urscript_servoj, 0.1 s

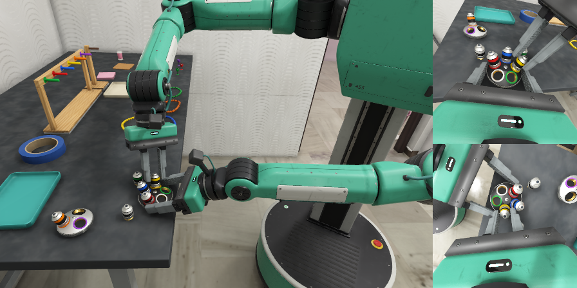R joints 75 76 -91 103 -93 55 -35, 565 -443 47, 27 22 -94, 85 -51 12, 25. L joints 54 -19 -81 50 -126 17 -4, 589 -415 16, 32 -86 -40, -94 -35 0, 79. Torso joints 615. Camera 924 -87 471, -73 -39 -56, -50 87 4
servoj([1.3019, 1.3296, -1.5946, 1.7934, -1.6184, 0.9619, -0.6065]) # right
rq_move(196) # right
servoj([0.9377, -0.3296, -1.4096, 0.8762, -2.2005, 0.2971, -0.0648]) # left
rq_move(71) # left
set_torso([0.615])

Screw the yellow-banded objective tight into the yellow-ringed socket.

servoj([1.2889, 1.3329, -1.5790, 1.7954, -1.6207, 0.9630, -1.0545]) # right
servoj([0.9371, -0.3290, -1.4083, 0.8776, -2.2022, 0.2973, -0.0631]) # left
rq_move(93) # left
